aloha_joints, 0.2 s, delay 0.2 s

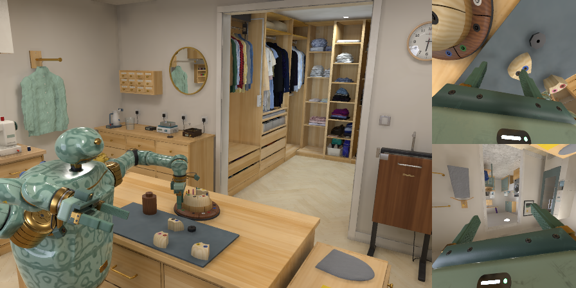R joints 53 140 -21 144 81 -22 58, 401 -354 1296, 96 6 -29, -12 97 -21, 110. L joints 106 99 -97 122 -128 112 -5, 325 470 983, 0 1 -100, 15 -99 -1, 70. Torso joints 313. Base. Camera 767 -1059 1671, -16 96 -23, 99 17 1
[1.853, 1.736, -1.699, 2.136, -2.228, 1.949, -0.085, 0.64, 0.924, 2.448, -0.365, 2.505, 1.414, -0.384, 1.013, 1.00, 0.313, 0.000, 0.000, 0.000]

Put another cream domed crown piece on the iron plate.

[1.769, 1.709, -1.709, 2.292, -2.217, 1.835, -0.328, 0.64, 0.924, 2.448, -0.366, 2.505, 1.414, -0.383, 1.013, 1.00, 0.313, 0.000, 0.000, 0.000]
